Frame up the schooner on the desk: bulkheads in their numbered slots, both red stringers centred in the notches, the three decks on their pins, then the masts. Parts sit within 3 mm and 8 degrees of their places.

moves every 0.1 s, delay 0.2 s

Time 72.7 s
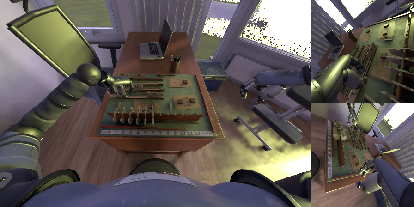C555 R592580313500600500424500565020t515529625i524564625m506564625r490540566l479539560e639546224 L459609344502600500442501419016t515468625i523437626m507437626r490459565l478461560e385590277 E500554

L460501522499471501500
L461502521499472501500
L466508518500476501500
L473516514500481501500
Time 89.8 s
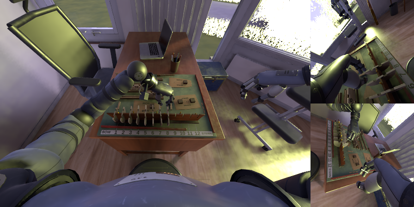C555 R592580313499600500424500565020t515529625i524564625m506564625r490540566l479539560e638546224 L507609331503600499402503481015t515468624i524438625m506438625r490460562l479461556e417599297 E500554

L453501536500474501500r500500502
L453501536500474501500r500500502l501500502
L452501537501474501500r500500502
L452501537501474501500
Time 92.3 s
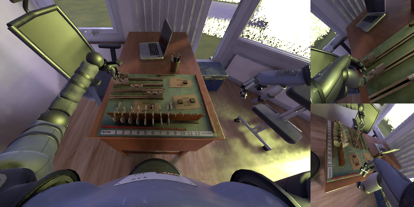C555 R592580313500600500424500565020t515529625i524564625m506564625r490540566l479539560e638546224 L434622388500600500498500400015t515468625i524438625m506438625r490460566l479461559e402594291 E500554

Lt500495500i500505500m500505500
Lt500495500i500505500m500505500
Lt500495500i500505500m500505500
Lt500496498i499501499m500501499
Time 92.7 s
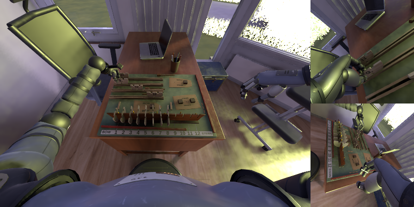C555 R592580313500600500424500565020t515529625i524564625m506564625r490540566l479539560e638546224 L434625388500600500498500400003t515462625i524444626m506444626r490460566l479461559e402595290 E500554

Lt501491497i499503499m499503498r500499499l500500499
L501499499t501486495i498505498m499505497r500500497l501500497
L501491499t502486495i499506498m499506497
L500479499i498507497m500507497r500500497l501499497
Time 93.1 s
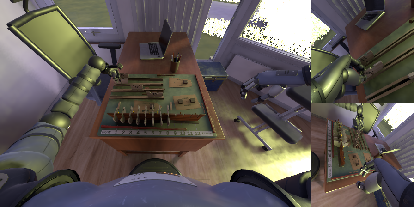C555 R592580313500600500424500565020t515529625i524564625m506564625r490540566l479539560e638546224 L434625388500600500498500400001t515461625i524445626m506445626r490460565l479461559e402595290 E500554

L500461498r500500497l501500497
L503449496500501500500t501487495r500500497l500500498
L515451488500507500500r500500497l500500498
L529462479499514500500e501486510
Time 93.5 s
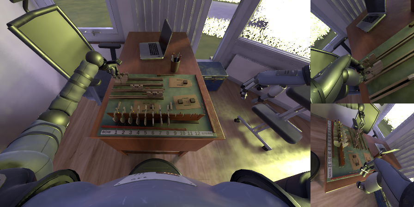C555 R592580313500600500424500565020t515529625i524564625m506564625r490540566l479539560e639546224 L434613388500600500498500400000t515460624i523445625m507445625r490460561l479461555e401590294 E500554

L541479471499519500500r500499497l500499498
L547493466500523500500
L551500463500525500500
L551501463500525500500r499499499l500499499
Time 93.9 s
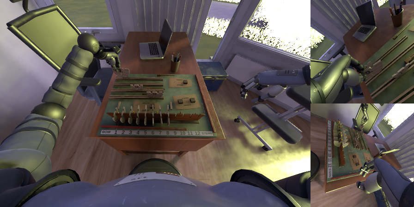C555 R592580313500600500424500565020t515529625i524564625m506564625r490540566l479539560e638546224 L448599379500600500476500403000t515460624i523445625m507445625r490460558l479460553e401588295 E500554

L552501463499524500500
L552501463499524499500
L551501464499525499500i499507498r500499499l500499499
L551501464500525500500
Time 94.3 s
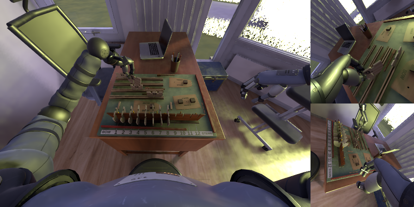C555 R592580313500600500424500565020t515529625i524564625m506564625r490540566l479539560e638546224 L473599361500600500439500421000t515460624i523445625m507445625r490459557l478459552e406591296 E500554

L551500464500524500500
L551500463500524500500
L551500463499525500500
L550500464499525500500
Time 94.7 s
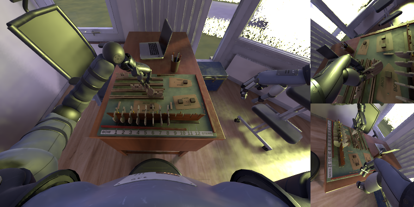C555 R592580313500600500424500565020t515529625i524564625m506564625r490540566l479539560e639546224 L492599348499600500417499444000t515460624i524445626m507445625r490458556l478458551e416593300 E500554

L550500464500524499500
L550501464500523499500
L545501467500522500500
L538501473500519500500
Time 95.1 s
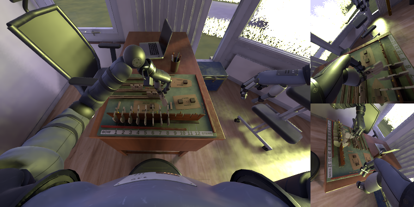C555 R592580313500600500424500565020t515529625i524564625m506564625r490540566l479539560e638546224 L517599330499600500402499482000t515460624i524445626m507445625r490458556l478458551e430593305 E500554

L523506483500511499500
L510511491500505499500
L502511497
L500507499
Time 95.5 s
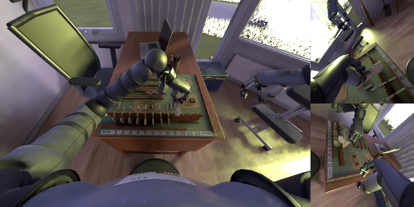C555 R592580313499600500424500565020t515529625i524564625m506564625r490540566l479539560e638546224 L527600323499600500400499501000t515460624i524445626m507445625r490458556l478458551e439593306 E500554

L499504499
hold
L500501499
hold
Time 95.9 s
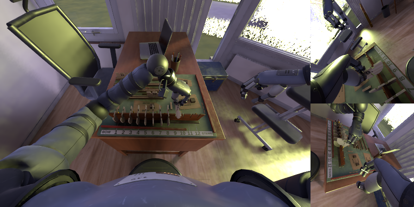C555 R592580313500600500424500565020t515529625i524564625m506564625r490540566l479539560e638546224 L528603323500600500400500501000t515460624i524445626m507445625r490458556l478458551e439594305 E500554

hold
L498503498497500496500
L497506498496500493500
L497512499497500495500
L499516499
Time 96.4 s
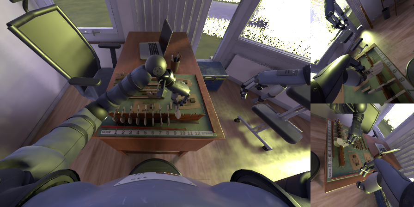C555 R592580313499600500424500565020t515529625i524564625m506564625r490540566l479539560e638546224 L527604322505600497400505501000t515460624i524445626m507445625r490458556l478458551e437597303 E500554

L500519499
L500519499
L500518499
L500516498
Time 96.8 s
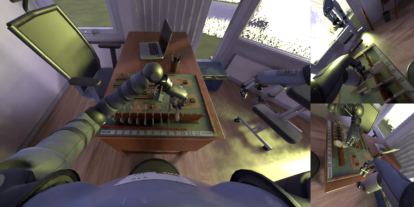C555 R592580313499600500424500565020t515529625i524564625m506564625r490540566l479539560e638546224 L527611322506600496400506502000t515460624i524445626m507445625r490458556l478458551e435601300 E500554

L500517498
L500517499
L500514499
L500509499
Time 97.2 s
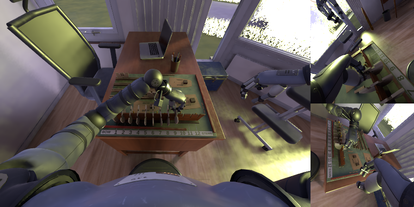C555 R592580313500600500424500565020t515529625i524564625m506564625r490540566l479539560e638546224 L527618322506600496400506502000t515460624i524445626m507445625r490458556l478458551e434604298 E500554

hold
hold
hold
Lt501488496i499507497m499508496r500499500
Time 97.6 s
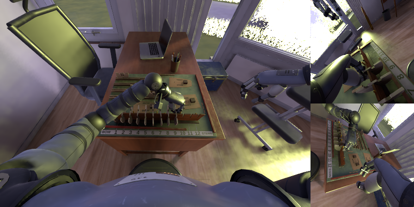C555 R592580313500600500424500565020t515529625i524564625m506564625r490540566l479539560e638546224 L527621322506600496400506501000t515460624i524445626m507445625r490458556l478458551e434605297 E500554

hold
hold
L499502499t501493498i499503499m500504498
Lt500499500i499500500m500499500r500501500
Lt500501500i500498500m500498500
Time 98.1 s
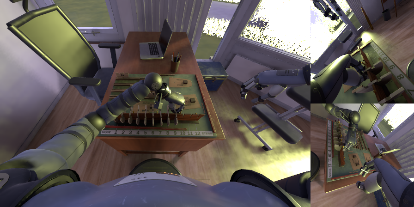C555 R592580313500600500424500565020t515529625i524564625m506564625r490540566l479539560e638546224 L527621322506600496400506502001t515461624i524445625m506446625r490457556l478458551e434605297 E500554

L500499498t500502500i500497500m500497500
L500490498t500504500i500497500m500496500
L500480500500499499500t500506500i500494500m500494500r500501502l500501501
L495473504500493500500r500503503l501503503
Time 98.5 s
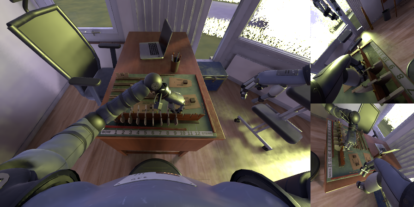C555 R592580313500600500424500565020t515529625i524564625m506564625r490540566l479539560e638546224 L527620322506600496400506501005t515463625i524443626m507443625r490458556l478458551e434604297 E500554

L490471510500486501500i500497500r500501506l500501504
L484481515501479501500l500501503
L480493519501474501500r500500503l501501505
L479500520500472501500r500500502
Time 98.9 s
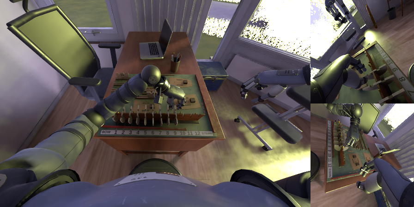C555 R592580313499600500424500565020t515529625i524564625m506564625r490540566l479539560e638546224 L524609325507600497401506487015t515468625i524438626m507437625r490460561l478460554e431600300 E500554

L479501521500471502500r500500502l501500504
L479501521500471502500r500500502
L479501520500471502500r500500502
L479501520500471502500r500500502
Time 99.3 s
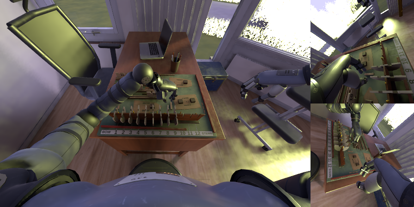C555 R592580313500600500424500565020t515529625i524564625m506564625r490540566l479539560e638546224 L514608336505600500418504443016t515468625i524437626m507437625r490460564l479461559e427601298 E500554

L479501521500471502500
L479501521500472502500
L480500521500472502500
L480500521500471501500
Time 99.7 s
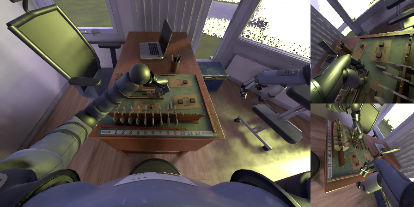C555 R592580313500600500424500565020t515529625i524564625m506564625r490540566l479539560e638546224 L506609344503600500445502416016t515468625i524437626m507437625r490460566l479461560e426602298 E500554

L480502520499472501500
L482508517499476501500
L485515514500480501500
L492518508500488501500
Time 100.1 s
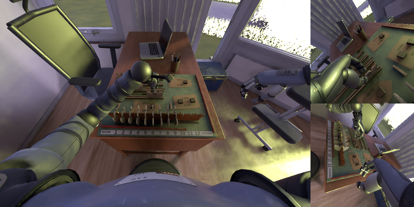C555 R592580313500600500424500565020t515529625i524564625m506564625r490540566l479539560e638546224 L497609354501600500484500401016t515468625i524437626m507437625r490460566l479461560e429601299 E500554

L497517502
L500510499
hold
hold
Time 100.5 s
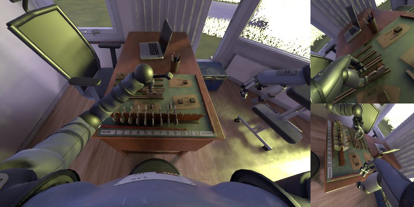C555 R592580313500600500424500565020t515529625i524564625m506564625r490540566l479539560e638546224 L493616357500600499499499400016t515468625i524437626m507437625r490460566l479461560e429604297 E500554

hold
hold
L500506499
L500512499
L500516499
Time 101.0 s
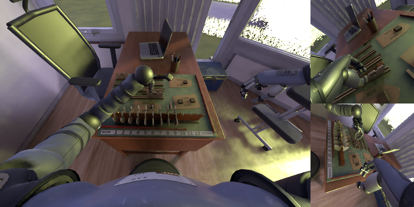C555 R592580313500600500424500565020t515529625i524564625m506564625r490540566l479539560e638546224 L494617357500600500498500400016t515468625i524437626m507437625r490460566l479461560e429604296 E500554

L500516499t500495500i500505500m500505500
L499513499t500494500i500506500
L499509499t500494500i500506500m500505500
L500505499t500494500i500506500m500506500
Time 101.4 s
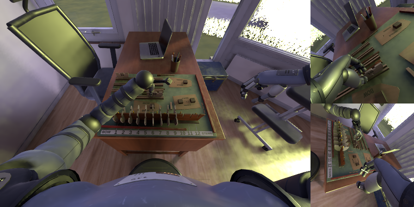C555 R592580313500600500424500565020t515529625i524564625m506564625r490540566l479539560e638546224 L494623357500600500498500400009t515465625i524441626m507441626r490460566l479461560e428606294 E500554

Lt500494500i500506500m500506500
Lt500499499i500502499m500506499
Lt501493497i499504498m499502498r500500499
Lt501487495i498505497m499503497r500500497l500500498
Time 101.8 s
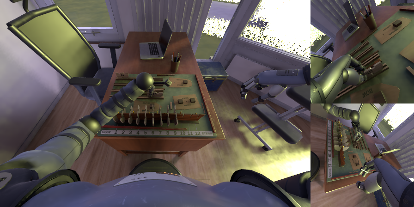C555 R592580313500600500424500565020t515529625i524564625m506564625r490540566l479539560e638546224 L494624357500600500499500400002t515463626i524446626m507446626r490460566l479461560e428607294 E500554

L500499499t502482494i498506498m499504497
L500490499t502484495i498507498r500500497l501500497
L500478499t502486495m500506497r500500497
L500461499i498509497r500500497l501500498
